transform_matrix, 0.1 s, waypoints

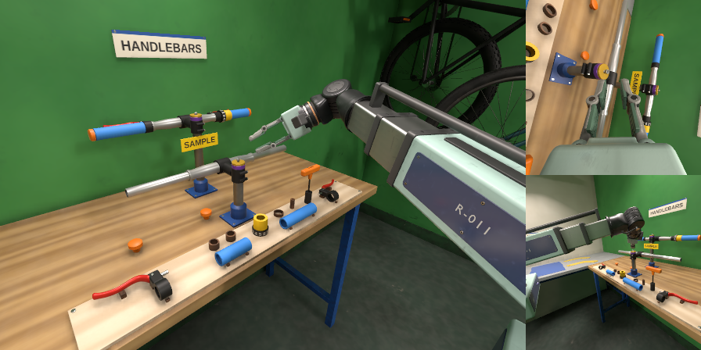R 699 -134 1031, 59 62 -52, 50 22 84, 23. Base. Camera 212 314 1242, 65 -63 -42, -68 -73 3
matrix: -0.630 0.499 0.595 0.699 0.756 0.221 0.616 -0.134 0.176 0.838 -0.517 1.031; gripper: 0.023
base: 0.000 0.000 0.000

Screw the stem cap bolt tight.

matrix: -0.822 0.261 0.507 0.702 0.536 0.657 0.530 -0.132 -0.195 0.707 -0.680 1.037
